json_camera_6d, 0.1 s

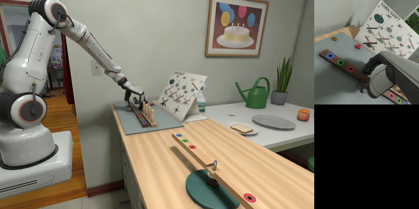R -146 26 1100, -1 96 28, 95 -8 32, 44, tips 21 34 176, 34 99 178, 9 99 178, -14 57 93, -30 55 84. Base. Camera 367, 1 -96 -28
{"arm": {"position": [-0.146, 0.026, 1.100], "rotation": [-0.326, -0.267, 0.907, 0.945, -0.083, 0.316], "gripper": 0.044, "thumb": [0.021, 0.034, 0.176], "index": [0.034, 0.099, 0.178], "middle": [0.009, 0.099, 0.178], "ring": [-0.014, 0.057, 0.093], "little": [-0.030, 0.055, 0.084]}, "base": [0.000, 0.000, 0.000]}

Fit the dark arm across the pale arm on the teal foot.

{"arm": {"position": [-0.146, 0.026, 1.100], "rotation": [-0.326, -0.268, 0.907, 0.946, -0.084, 0.315], "gripper": 0.044, "thumb": [0.021, 0.033, 0.176], "index": [0.034, 0.099, 0.178], "middle": [0.009, 0.099, 0.178], "ring": [-0.014, 0.057, 0.093], "little": [-0.030, 0.055, 0.084]}, "base": [0.000, 0.000, 0.000]}
